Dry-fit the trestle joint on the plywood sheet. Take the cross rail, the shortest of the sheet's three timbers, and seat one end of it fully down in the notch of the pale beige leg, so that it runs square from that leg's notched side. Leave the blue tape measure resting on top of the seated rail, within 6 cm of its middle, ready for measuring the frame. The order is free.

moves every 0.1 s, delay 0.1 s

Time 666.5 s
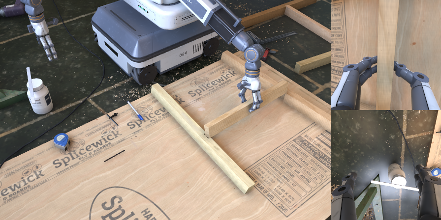C545 R366719563500600500559500419126t500425646i512574647m488574647e380657584 L590763516502595470443526578022t500519645i512480646m488480646e572694550

L498497503503500502500
L500498501507500505500t500470484i500525489m500525489
L501498498510500507500
L502499497511500508500
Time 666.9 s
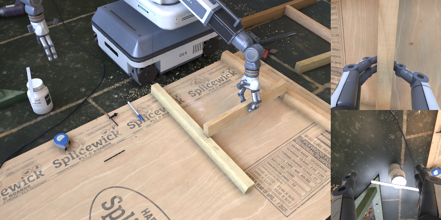C545 R366719563500600500559500419126t500425646i512574647m488574647e381657584 L589763517500596473442522579022t500518645i512480646m488480646e573694549

L502501496510500508500
L502502496509500507500
L502501497506500504500
hold
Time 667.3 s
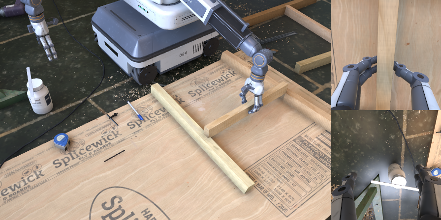C545 R366719563500600500559500419126t500425646i512574647m488574647e380657584 L590765516488599488441503580022t500518645i512480646m488480646e581695538

hold
L500497500
hold
L500498500
L500499500
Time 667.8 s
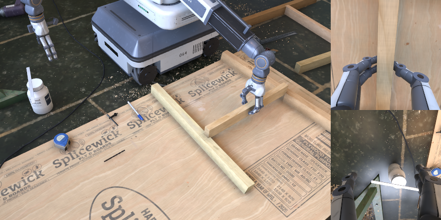C545 R366719563500600500559500419126t500425646i512574647m488574647e380657584 L590765516488599489441502581022t500519645i512480646m488480646e581695538

L500501500
L500503500
L500504500
L500503500
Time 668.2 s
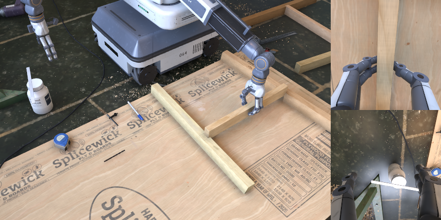C545 R366719563500600500559500419126t500425646i512574647m488574647e380657584 L590766516488599489441502581022t500519645i512480646m488480646e581696538

L500503500
L500503500
L500504500
L501503500
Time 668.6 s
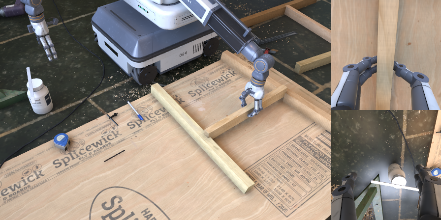C545 R366719563500600500559500419126t500425646i512574647m488574647e380657584 L590769516488599489441502581022t500518645i512480646m488480646e581698538

L501503500
L500503500
L500504500
L501504501
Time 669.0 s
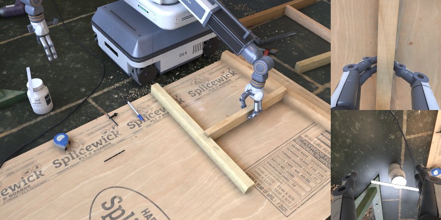C545 R366719563500600500559500419126t500425646i512574647m488574647e380657584 L590771516488599489441502580022t500519645i512480646m488480646e581700538

L501503501
L501503501
L501503501
L501503501
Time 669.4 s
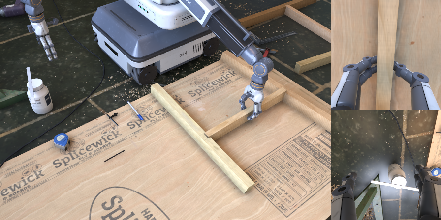C545 R366719563500600500559500419126t500425646i512574647m488574647e380657584 L591774516488599489441502581022t500518645i512480646m488480646e581703538

L501503500
L501503500
L501503500
L500497500
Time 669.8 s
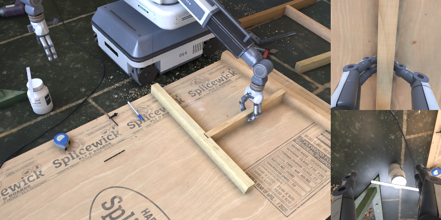C545 R366719563500600500559500419126t500425646i512574647m488574647e380657584 L591776516488599489441502581022t500519645i512480646m488480646e582704538

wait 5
L501497500t500473487i500523490m500523490
L501498500t500487495i500511496m500511496
L501497500t500501500i500499500m500499500
L500495501t500501500i500498500m500498500
L500489501t500502500i500497500m500497500
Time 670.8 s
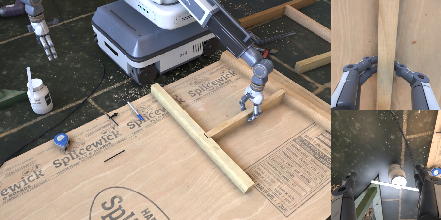C545 R366719563500600500559500419126t500425646i512574647m488574647e380657584 L591775516488599489441502581025t500521645i512479646m488479646e582704538

L500481500t500503500i500497500m500497500
L499468500t500511500i500491500m500491500
L496459499499501500500t500518500i500483500m500483500
L481458497499502501500t500523500i500477500m500477500
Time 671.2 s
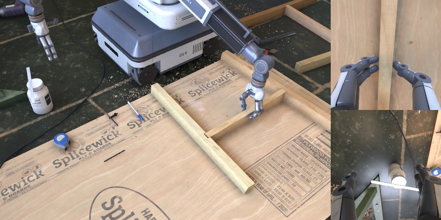C545 R366719563500600500559500419126t500425646i512574647m488574647e381657584 L591766516488599489441502580039t500528646i512472647m488472647e581694539

L465465494499503501500t500523500i500478500m500478500
L451477492499503501500i500485500m500485500
L446488491499503501500
L443496491499504502500
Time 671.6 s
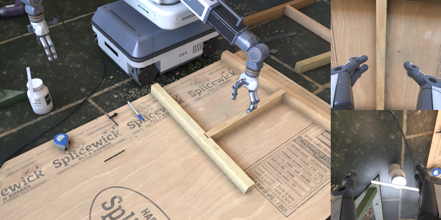C545 R366719563500600500559500419126t500425646i512574647m488574647e380657584 L579755514487598488443503582084t500551646i512450647m488450647e571686539

L443499490498504502500
L443499490498504502500
L443499490498505502500
L443499491498505502500
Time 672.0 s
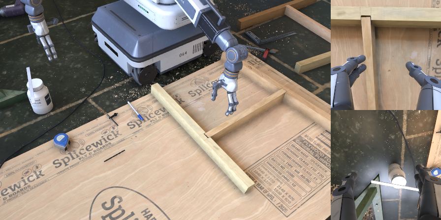C545 R366719563500600500559500419126t500425646i512574647m488574647e381657584 L553754509485598487448504586090t500554646i512447647m488447647e548685537

L443499491498505502500
L442498490498505502500
L443498490498506503500
L443499490498506503500
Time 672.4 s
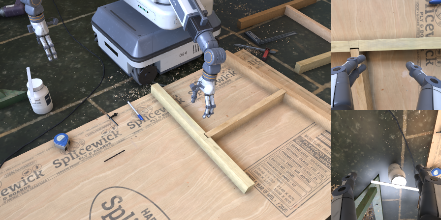C545 R366719563500600500559500419126t500425646i512574647m488574647e381657584 L530754505482597486455505589090t500554646i512447647m488447647e530685535

L443499491498505503500
L443499491498505502500
L443498491498506503500
L443498490498506503500
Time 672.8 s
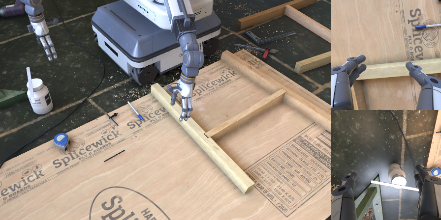C545 R366719563500600500559500419126t500425646i512574647m488574647e381657584 L507754502478596485461506592090t500554646i512447647m488447647e514686533

L443499490498506503500
L443499490498506503500
L443499490498506503500
L443498491498506503500
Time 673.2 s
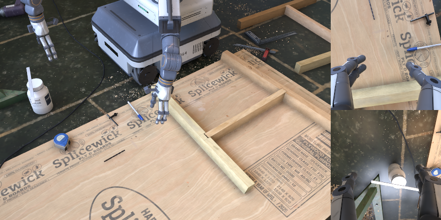C545 R366719563500600500559500419126t500425646i512574647m488574647e381657584 L484754497474595485469507595090t500554646i512447647m488447647e498686529

L443498491498506503500
L444498490498505503500
L443498490499505503500
L443498491499505503500
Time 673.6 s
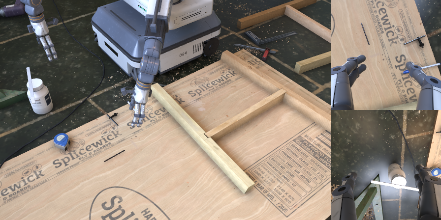C545 R366719563500600500559500419126t500425646i512574647m488574647e381657584 L464754494470594485476508597090t500554646i512447647m488447647e485687526

L443498491499505503500
L444498490498505503500
L443498490498505503500
L443499491499505503500
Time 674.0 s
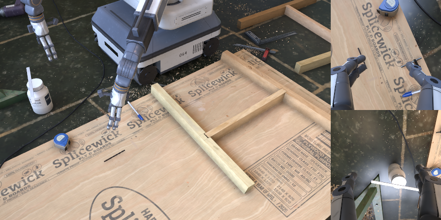C545 R366719563500600500559500419126t500425646i512574647m488574647e381657584 L438754489466593486483509598090t500554646i512447647m488447647e464688520

L443499491499505502500
L444498490499504502500
L443498490499504502500
L443500490499504502500
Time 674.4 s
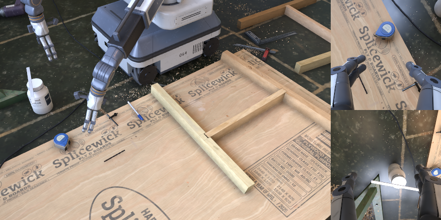C545 R366719563500600500559500419126t500425646i512574647m488574647e381657584 L418754486463592487488509599090t500554646i512447647m488447647e450689515

L445503491499504502500
L452511492499503502500
L461518493499502502500
L475522496
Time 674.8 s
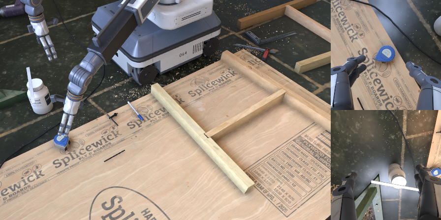C545 R366719563500600500559500419126t500425646i512574647m488574647e381657584 L396756482461591488493510599090t500554646i512447647m488447647e432692509

L488519498
L497510500
L500503500
hold
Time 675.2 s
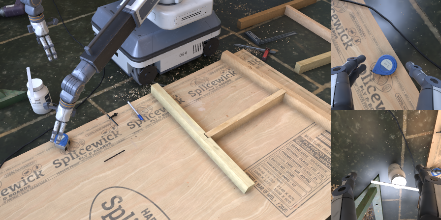C545 R366719563500600500559500419126t500425646i512574647m488574647e381657584 L389764481460591488494510599090t500554646i512447647m488447647e426700508

hold
hold
L502505499500501500500t500493500i500504500m500505500
L504512498499502500500
L504521498499503500500i500504500
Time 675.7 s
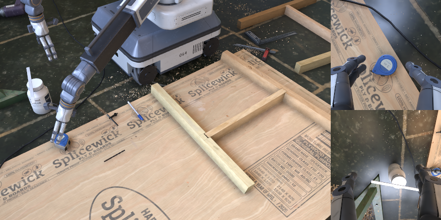C545 R366719563500600500559500419126t500425646i512574647m488574647e380657584 L389765481460591488494510599088t500553646i512448647m488448647e426700508

L503524498t500499500i500504500m500505500
L502524499i500505500m500505500
L501518499499501500500t500499500m500505500
L500510500t500497500i500505500m500505500
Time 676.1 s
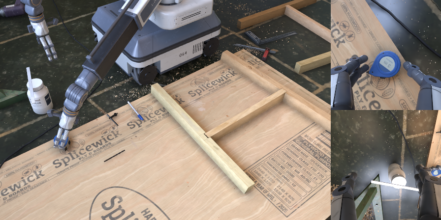C545 R366719563500600500559500419126t500425646i512574647m488574647e380657584 L390775480459591489497511599077t500548646i512453647m488454647e427709506

Li500505500m500505500
Lt500497500i500505500m500499500
Lt500497500i500505500m500498500
Lt500496500i500505500
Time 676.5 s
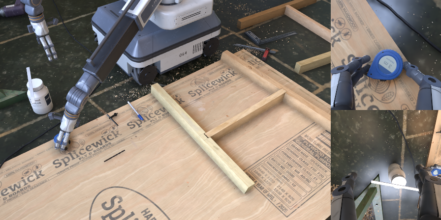C545 R366719563500600500559500419126t500425646i512574647m488574647e381657584 L390778480459591488498512599070t500545646i512459647m488458647e427711506

Lt500501500i500505500
Li500505500
Lt500502500i500505500
Lt500500499i500501500
Lt500491499i500506499m500507500
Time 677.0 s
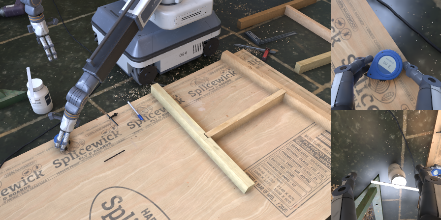C545 R366719563500600500559500419126t500425646i512574647m488574647e380657584 L390778480459591488498512599068t500546646i512466647m488456647e427711506

Lt500482498i500512498m500513499
Lt500476496i500517496m500518498
Li500517496m500516498
L500494500t500476495i500520495m500518497
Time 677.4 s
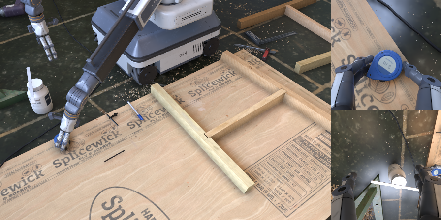C545 R366719563500600500559500419126t500425646i512574647m488574647e381657584 L390778480459591488498512599062t500542645i512467647m488460647e427711506

L500486500
L500473500m500518497
L500461500
L506453502500501500500t500477495i500520495
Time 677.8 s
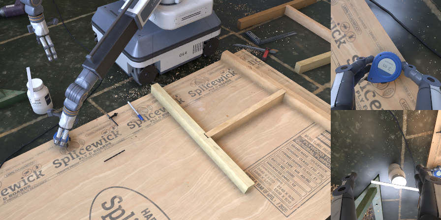C545 R366719563500600500559500419126t500425646i512574647m488574647e380657584 L390771480459591488498512599058t500540645i512468646m488462646e428707506

L517451503
L531460506500502500500
L545477508500502500500
L554491510500502500500
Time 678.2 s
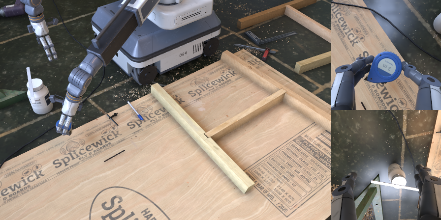C545 R366719563500600500559500419126t500425646i512574647m488574647e381657584 L399754482459591489500512599058t500540645i512468646m488462646e434692508

L558497509500502500500
L558499510500503500500
L558500510500503500500
L557499510500503500500
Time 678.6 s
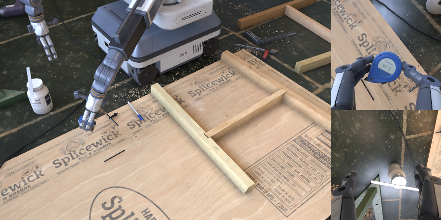C545 R366719563500600500559500419126t500425646i512574647m488574647e380657584 L425754487458590491503512599058t500540645i512468646m488462646e459690514

L557498510500503499500
L557498510501503499500
L558499510500503499500
L558499510500503499500
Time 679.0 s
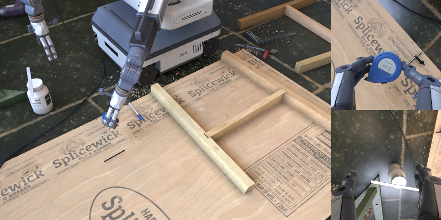C545 R366719563500600500559500419126t500425646i512574647m488574647e380657584 L448754491458590492508512599058t500540645i512468646m488462646e478689518

L557499510500503499500
L557498510500503500500
L557498510500503500500
L557498510500503499500
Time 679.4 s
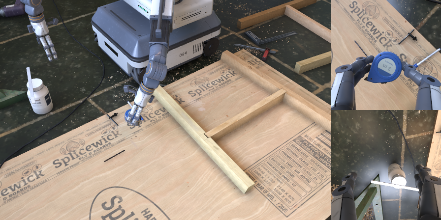C545 R366719563500600500559500419126t500425646i512574647m488574647e380657584 L468754494457590494511512599058t500540645i512468646m488462646e492689521

L557499510501504499500
L558499510501504499500
L558499510500503499500
L557499510500503499500
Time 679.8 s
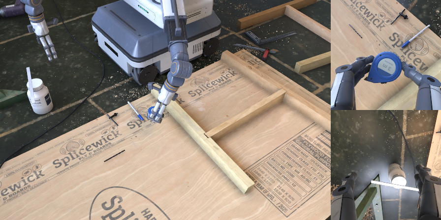C545 R366719563500600500559500419126t500425646i512574647m488574647e380657584 L494754499457590496517512598058t500540645i512468646m488462646e516689524

L557499510500503500500
L557498510500504500500
L558498510500503499500
L557498510500503499500
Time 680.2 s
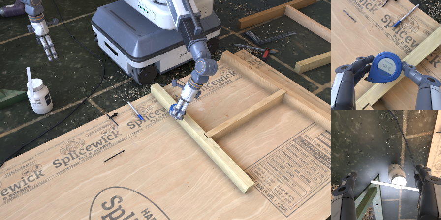C545 R366719563500600500559500419126t500425646i512574647m488574647e380657584 L514754503457590498521512597058t500540645i512468646m488462646e530689525

L557499510500503499500
L557499510500503499500
L558498510501503499500
L558498510501503499500
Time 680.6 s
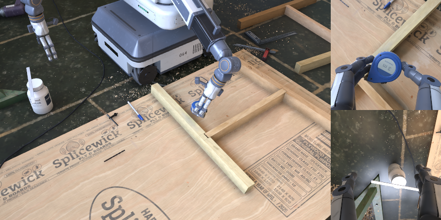C545 R366719563500600500559500419126t500425646i512574647m488574647e380657584 L540754507457590500525512596058t500540645i512468646m488462646e554689527

L557498510500503500500
L557499510500503500500
L557499510
L557499510500502499500
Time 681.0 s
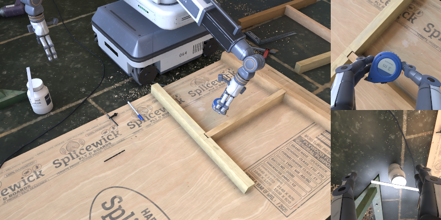C545 R366719563500600500559500419126t500425646i512574647m488574647e380657584 L563754511457590501528512595058t500540645i512468646m488462646e574690528

L557499511500502499500
L555502510500502499500
L550507509500502499500
L538511506
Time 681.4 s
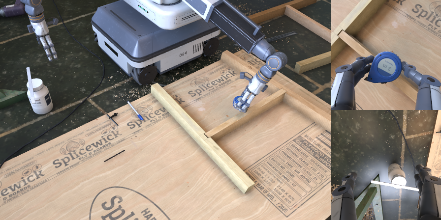C545 R366719563500600500559500419126t500425646i512574647m488574647e380657584 L585755516457590502531512594058t500540645i512468646m488462646e593692530

L523514504
L510512503
L503506501
hold
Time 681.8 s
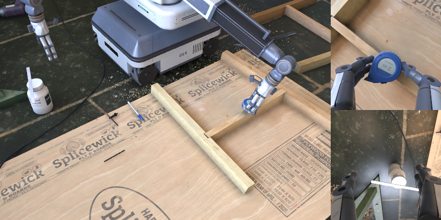C545 R366719563500600500559500419126t500425646i512574647m488574647e380657584 L591761517458591503531512594058t500540645i512468646m488462646e599697530

hold
hold
L500499500
L501500499
L501502499
